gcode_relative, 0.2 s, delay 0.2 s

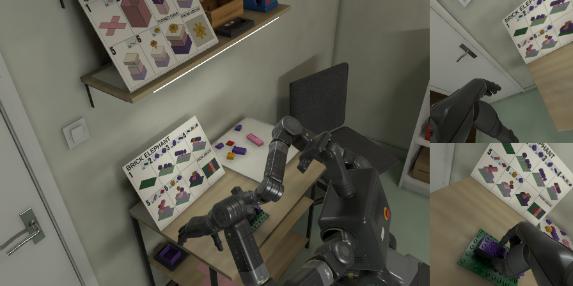R 477 109 828, 1 0 -100, 96 -29 1, 14, tips 16 27 124, 16 66 125, 7 45 63, -10 43 56, -22 42 50. L 498 411 1016, 0 0 -100, -100 0 0, 96, tips 15 12 123, 21 -106 124, 4 -106 125, -13 -107 122, -28 -104 102. Base. Camera 78 1090 2001, 36 -71 -61, -91 -41 -7

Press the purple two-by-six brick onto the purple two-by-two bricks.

T1 G91 G1 X-0.2 Y0.3 Z6.5 A0.0 B0.0 C0.0 S0.1
T2 G91 G1 X0.4 Y0.1 Z-0.2
